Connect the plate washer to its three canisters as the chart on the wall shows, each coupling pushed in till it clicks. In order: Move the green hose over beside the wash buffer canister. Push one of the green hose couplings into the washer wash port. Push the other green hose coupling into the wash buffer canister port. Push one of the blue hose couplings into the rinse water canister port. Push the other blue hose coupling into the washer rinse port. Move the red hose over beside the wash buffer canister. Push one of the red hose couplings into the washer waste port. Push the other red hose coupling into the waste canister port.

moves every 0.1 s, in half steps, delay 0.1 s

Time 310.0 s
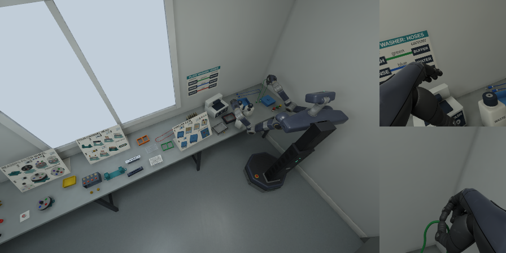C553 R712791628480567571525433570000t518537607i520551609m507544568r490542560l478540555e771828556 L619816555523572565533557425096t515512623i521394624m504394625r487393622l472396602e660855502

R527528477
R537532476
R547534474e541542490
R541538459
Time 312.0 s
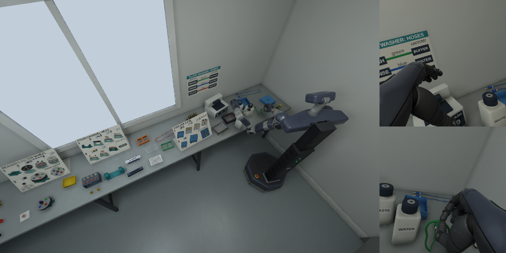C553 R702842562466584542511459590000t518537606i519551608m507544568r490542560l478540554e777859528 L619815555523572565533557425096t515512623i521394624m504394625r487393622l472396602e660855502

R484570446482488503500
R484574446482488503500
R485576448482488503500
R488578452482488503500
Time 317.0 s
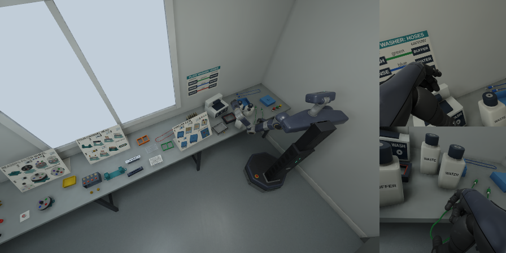C553 R690876534457590506492489599036t515512612i515582613m506543574r490540566l479539559e785866515 L619815555523572565533557425080t515512623i517394624m504440609r487436614l474422609e660855502

Lr501504474l502512465
Ll500499484
Lr500500498
R504488501 Lt500492501i500508501m500500499l500499497
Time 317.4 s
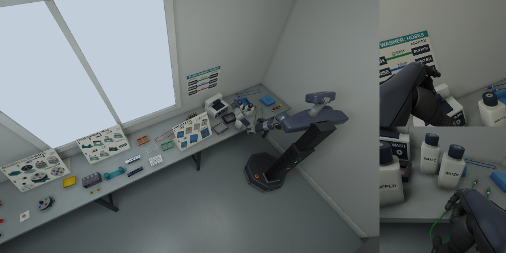C553 R690876534457590506492489599036t515512612i515582613m506543574r490540566l479539559e785866515 L619815555523572565533557425072t515512623i515395624m506456575r490460567l479462563e660855502

R512470505502498500500 Lt500488502i500511502
R524448514506498499500 L511490503498498500500t500487501i500513501
R537430526508496498500 L524478512496496499500t500489497i500513492
R550422535508496498500 L546468527493492496500t500490491i500511489
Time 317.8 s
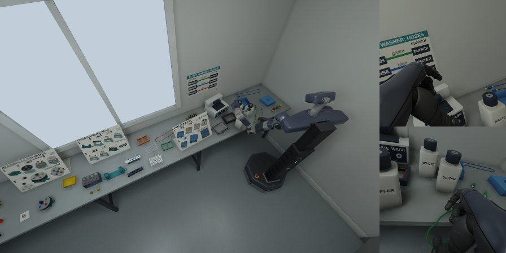C553 R693870536458590508491487599036t515512612i515582613m506543574r490540566l479539559e784866516 L620815555523573565534556425055t515501625i515406626m506456574r490460566l478461560e660855502

R557424539508496498500e505496521 L569466544488486495500t501488483i501511483
R562430542510496498500e508496523 L584470553486482495500t501491485i501510489
R565436545510498498500e511496520 L589478556486482493500t500489491i501510495
R565440545508498498500e511494518 L589488556488482493500t500489497
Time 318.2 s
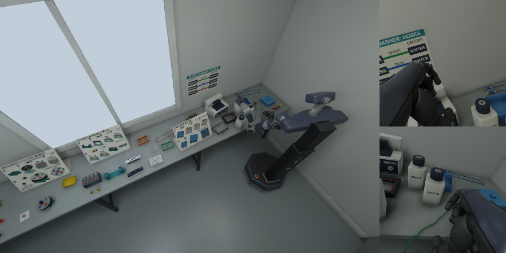C553 R704853545459590512488481597036t515512612i515582613m506543574r490540566l479539559e786866520 L633809564520577561543549424030t517485610i516424609m506456574r490460566l478461560e661853508

R568442547508498498500 L588498554488482495500i501505500
R570444548508496498500 L590506553488482495500t500499500i500504500
R571448550507496496500 L589512556488482493500t500501500
R571450552508498498500 L586522554488482493500t500501500
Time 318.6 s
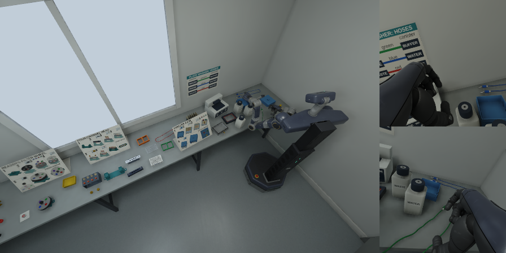C553 R719840556460590516485476596036t515512612i515582613m506543574r490540566l479539559e789865524 L652808576515582556556539427017t517476607i517431608m506456574r490460566l478461560e667853516

R573452552508498498500 L584530553490482494500t501497500
R575456551508498498500 L583536551490480494500t501497499i501504498m500500499r500500499l501500499
R575458553508498498500 L581542550490480494500i500500499m499500500l501500500
R575460553508496498500 L576550547490480494500t500499500m500500501
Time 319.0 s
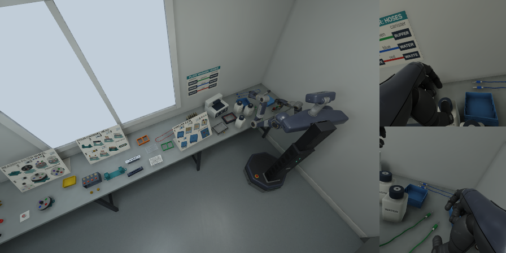C553 R735830568461590521483471594036t515512612i515582613m506543574r490540566l479539559e792862530 L670815589512586550568530433015t517475607i517433608m506456574r490460566l479461560e677853521

R577462552508496498500 L572558546492480492500m500500501
R578466554508498498500 L567562543492482492500
R576468557508498498500 L564566539492482494500
R576470555508496498500 L559572538492480494500
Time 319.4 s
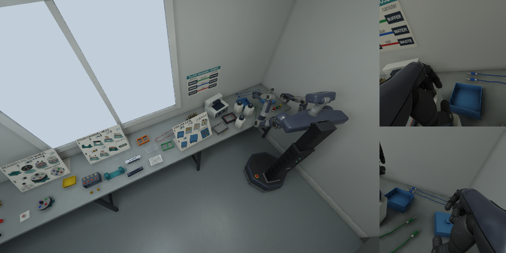C553 R752822580462589525480466592036t515512612i515582613m506543574r490540566l479539559e798859536 L686828599510588546578521442014t517474607i517432607m506456575r490460566l479461560e686855522

R578472554510496498500 L555578538494480493500e526506497
R580474556510498498500 L550582533494482493500e522504496
R578478556510498498500 L547584529494482491500
R576482555512496497500 L542586528494480491500
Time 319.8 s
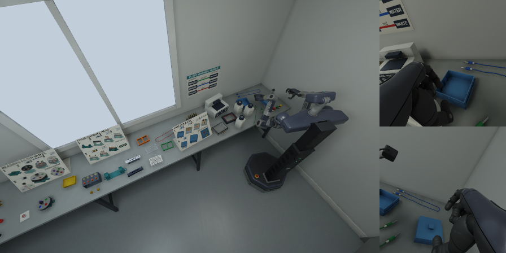C553 R767816592463588529477461589036t515512612i515582613m506543574r490540566l479539559e805856541 L697843607508590543586515452014t517474607i517432607m506456575r490460566l479461560e693857521

R571486550512496497500 L537590526494480493500
R558492541512496497500 L535592522496482493500
R540498529509496496500 L530594519496482491500
R522500515505498497500 L523592517496482491500
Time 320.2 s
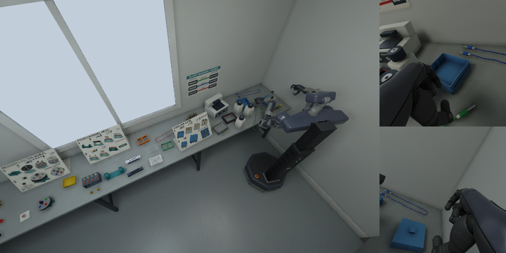C553 R785813605464586535473454584036t515512612i515582613m506543574r490540566l479539559e812854543 L708866614507592539594508466014t517474607i517432607m506456575r490460566l479461560e699857521

R507498502504500499500 L516586513496482491500
L510572508498486492500
L507550502499492496500
L502528500
